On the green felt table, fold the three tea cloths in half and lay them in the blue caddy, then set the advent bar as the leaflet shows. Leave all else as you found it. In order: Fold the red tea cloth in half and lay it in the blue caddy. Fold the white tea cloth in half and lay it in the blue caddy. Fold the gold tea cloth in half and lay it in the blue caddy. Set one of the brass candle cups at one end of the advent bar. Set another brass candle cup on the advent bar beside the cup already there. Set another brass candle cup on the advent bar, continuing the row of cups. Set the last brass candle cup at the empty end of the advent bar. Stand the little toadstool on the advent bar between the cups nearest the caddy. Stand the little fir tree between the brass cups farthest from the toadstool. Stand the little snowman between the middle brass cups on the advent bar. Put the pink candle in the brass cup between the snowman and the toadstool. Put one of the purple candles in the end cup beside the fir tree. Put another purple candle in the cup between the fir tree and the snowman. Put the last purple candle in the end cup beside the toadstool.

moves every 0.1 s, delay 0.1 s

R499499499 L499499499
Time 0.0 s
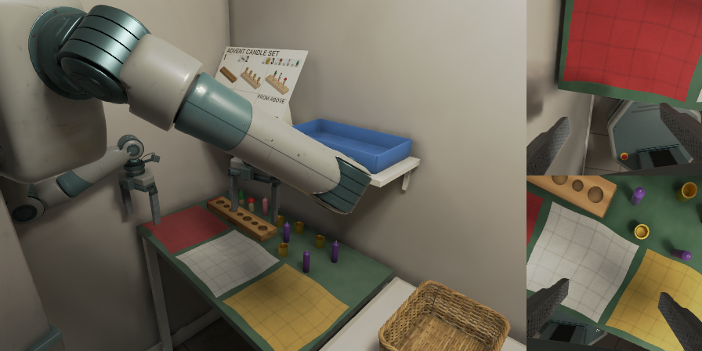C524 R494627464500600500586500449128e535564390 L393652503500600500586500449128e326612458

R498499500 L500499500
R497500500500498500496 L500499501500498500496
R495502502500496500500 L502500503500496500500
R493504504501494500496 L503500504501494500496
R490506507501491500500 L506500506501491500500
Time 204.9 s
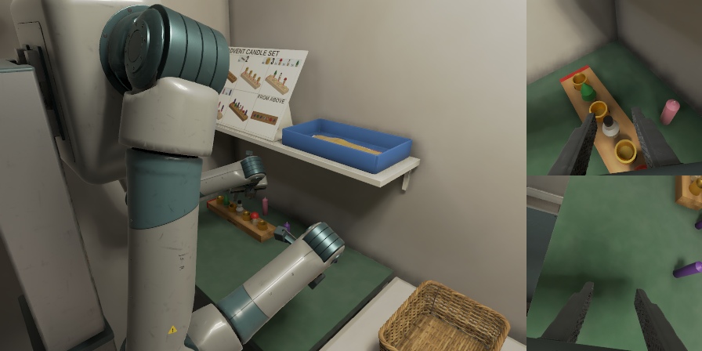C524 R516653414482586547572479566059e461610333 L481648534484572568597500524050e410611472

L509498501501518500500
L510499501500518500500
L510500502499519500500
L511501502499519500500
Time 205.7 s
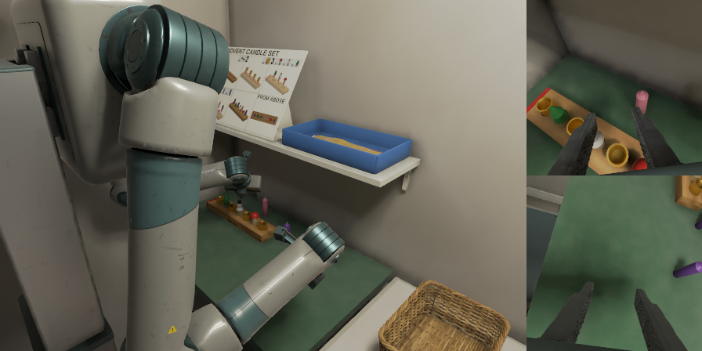C524 R516653414482587547572479566059e461610333 L488648535513572569598500481050e396611481

L513501506498519501500
L513502506497518501500
L514506507497519501500
L515512510496519502500
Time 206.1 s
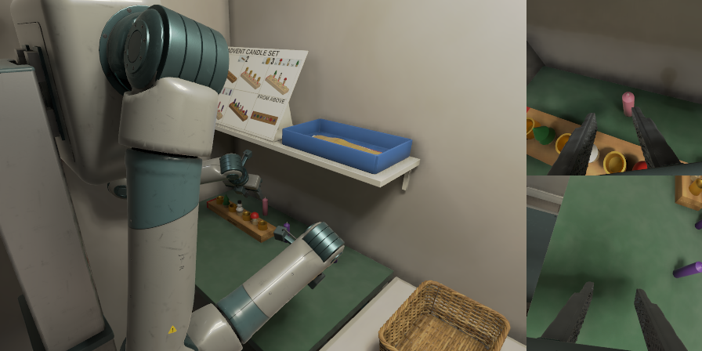C524 R516653415482587547572479566059e461610333 L492648537526573563592500461050e391608489

L517516512495517502500
L517518513495514502500
L516519513496511502500
L514518514497508501500
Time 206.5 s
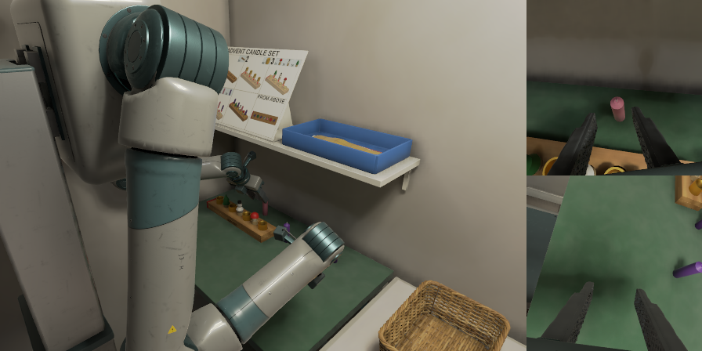C524 R516653415482587547572479566059e461610333 L498654541535577553583500444050e389605498

L512516513498505501500
L509513513e510494510
L507510509
L505507507500501500500
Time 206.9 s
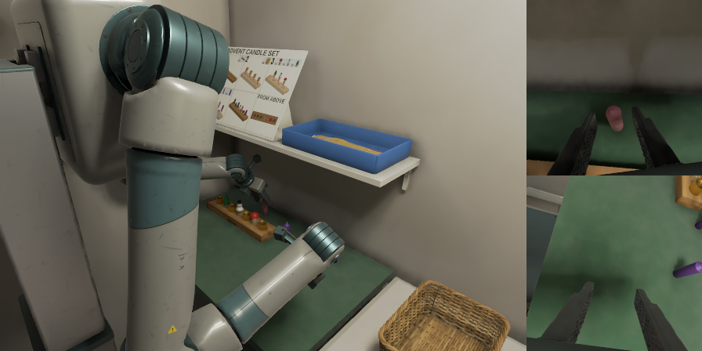C524 R516653415482587547572479566059e461610333 L502660545537579549580500440050e393603501

hold
hold
hold
L499499500500500500494
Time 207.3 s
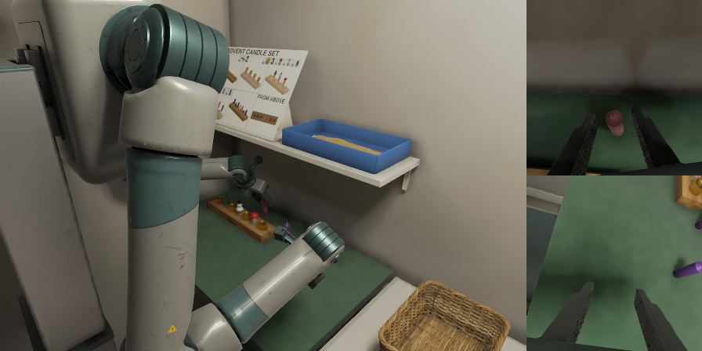C524 R516653415482587547572479566059e461610333 L504661547538579549579500439050e394602503

hold
hold
L500499499500500500494
hold
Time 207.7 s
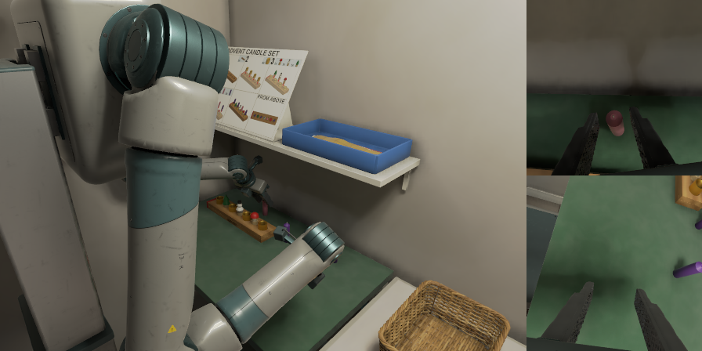C524 R516653415482587547572479566059e461610333 L504661547537579549579500439038e394602503

L500499499500500500494
hold
L499499500500500500494
hold
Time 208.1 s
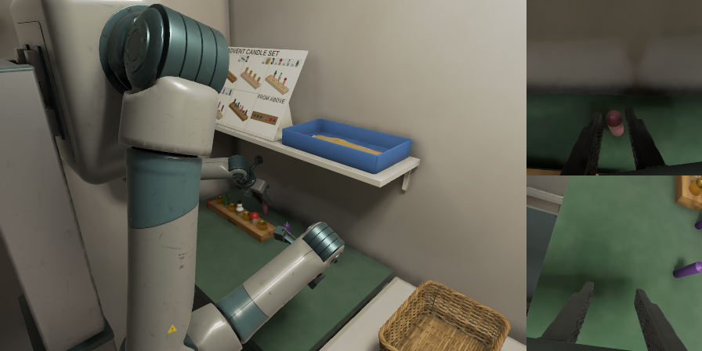C524 R516653415482587547572479566059e461610333 L504661547537579549579500439026e394602503

L499499500500500500494
hold
L499499499500500500494
hold
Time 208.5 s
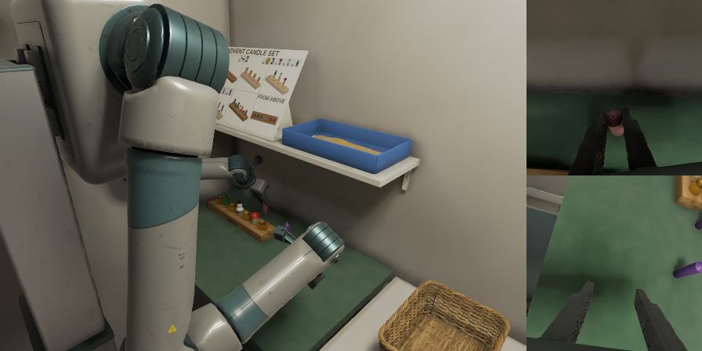C524 R516653415482587547572479566059e461610333 L504661547537579549579500439021e394602503

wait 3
L499496499499500500500
L498491497498500501500
L496483495497500502500
L493478491496499502500
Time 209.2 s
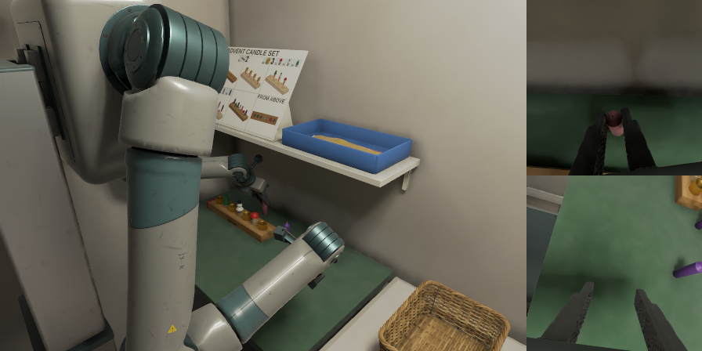C524 R516653415482587547572479566059e461610333 L503660546537580548579500439021e394602503

L488475487497497502500
L485475482498495501500
L481477477500492501500
L479480474500490500500
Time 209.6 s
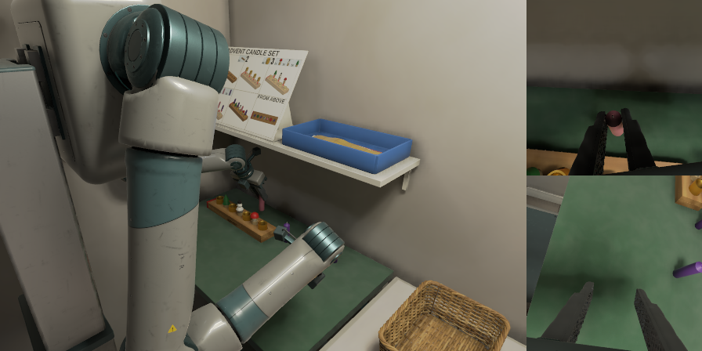C524 R516653415482587547572479566059e461610333 L499652542534582546581499442021e393602504

L477482472500489500500
L476485473500489500500e493508483
L477490474
L478497476
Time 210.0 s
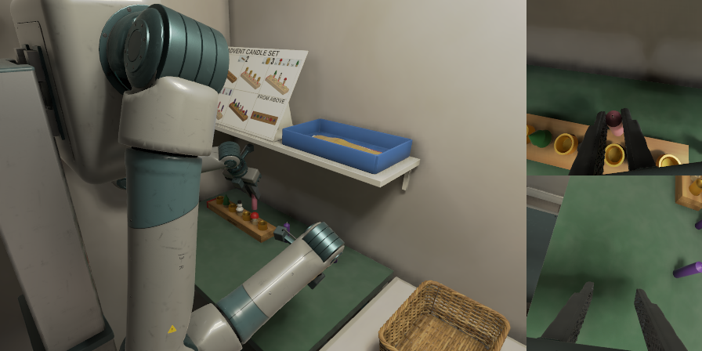C524 R516653414482587547572479566059e461610333 L492646533528582550588499452021e390605498

L482501482
L487503488500499500500
L493502493
hold
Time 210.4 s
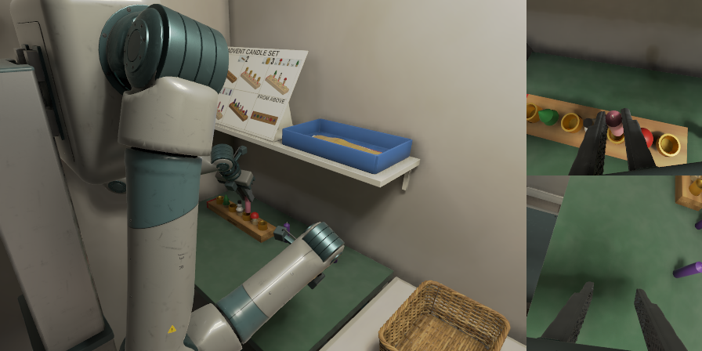C524 R516653414482587547572479566059e461610333 L486647528527582551589499454021e385606494

hold
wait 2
L499499499502500500500
L498499498503500499500
L498500498504500498500
